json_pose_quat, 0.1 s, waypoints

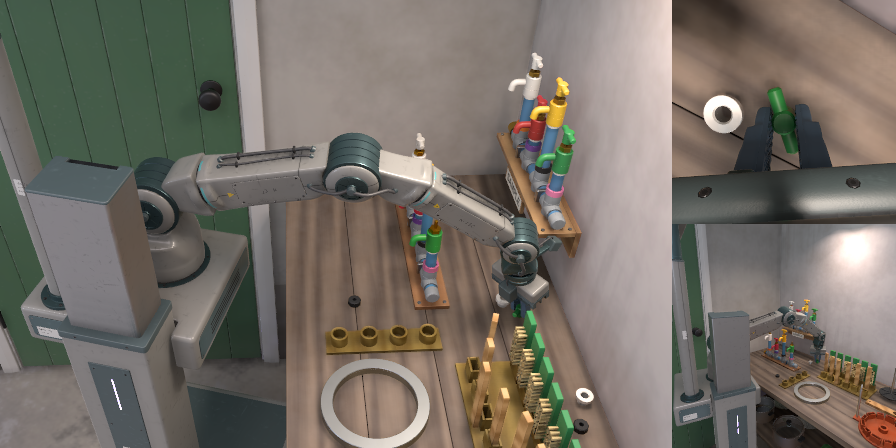R 209 -708 799, 19 -17 -97, -64 -77 1, 17. Base. Camera -893 -564 1898, 75 17 -64, 23 -97 1
{"arm": {"position": [0.209, -0.708, 0.799], "rotation": [0.049, 0.933, -0.336, 0.122], "gripper": 0.017}, "base": [0.000, 0.000, 0.000]}

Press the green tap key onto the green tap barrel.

{"arm": {"position": [0.219, -0.670, 0.849], "rotation": [0.036, 0.959, -0.251, 0.125], "gripper": 0.000}}
